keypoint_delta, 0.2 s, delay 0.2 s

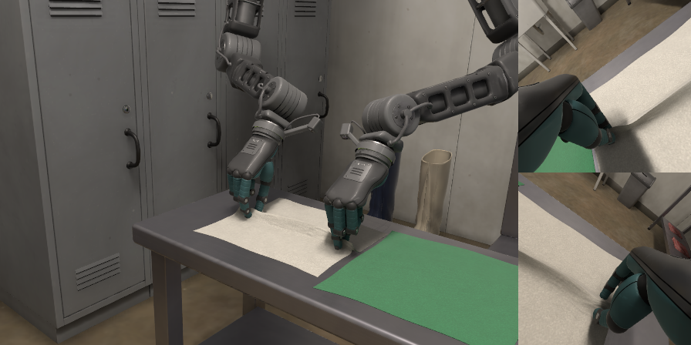R -5 367 919, 1 100 0, -65 0 -76, 6, tips 15 32 123, 16 62 124, 7 44 67, -10 41 59. L 143 365 783, 0 100 0, 65 1 76, 0, tips 15 -39 125, 16 -53 126, 6 -45 63, -10 -43 56. Camera 831, 1 30 95, 100 -2 0

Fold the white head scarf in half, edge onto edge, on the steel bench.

R500503501497500498504500507t501509498i501491498m500501498r500501498 L501502501500500500500500500t501482494i502517494m500500500r500500500
